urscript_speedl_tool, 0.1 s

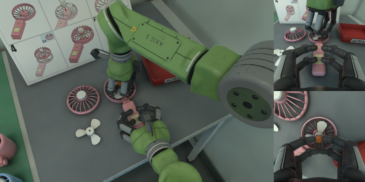R -44 574 380, -1 100 0, 33 0 95, 12, tips 18 -15 130, 18 13 131, -18 6 129, -18 -6 129. L -12 560 279, -35 44 83, 92 0 39, 8, tips 18 12 130, 18 -12 131, -18 -12 131, -18 12 131. Base. Camera 604, -1 85 53, 100 1 0

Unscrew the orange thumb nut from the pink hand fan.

speedl(in_tool([0.004, 0.004, -0.020, 0.00, 0.00, 0.00]), a=5) # right
rq_move(255) # right
set_thumb([0.000, 0.000, 0.000]) # right
set_index([0.000, 0.000, 0.000]) # right
set_middle([0.000, 0.000, 0.000]) # right
set_ring([0.000, 0.000, 0.000]) # right
speedl(in_tool([0.000, 0.000, 0.000, 0.00, 0.00, 0.00]), a=5) # left
rq_move(240) # left
set_thumb([0.000, 0.000, 0.000]) # left
set_index([0.000, 0.000, 0.000]) # left
set_middle([0.000, 0.000, 0.000]) # left
set_ring([0.000, 0.000, 0.000]) # left
set_base([0.000, 0.000, 0.00])
